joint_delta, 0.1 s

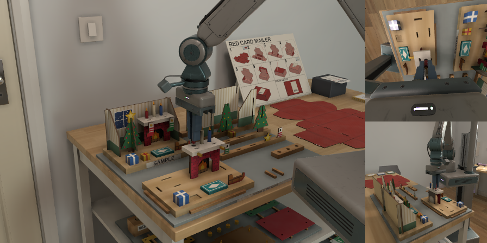R joints -57 31 0 105 1 43 128, 334 416 143, 0 1 -100, 95 31 0, 8. Torso joints 539. Camera -577 711 549, 90 -26 -36, -27 -96 1

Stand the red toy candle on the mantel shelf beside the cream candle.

R503510502497503499496492
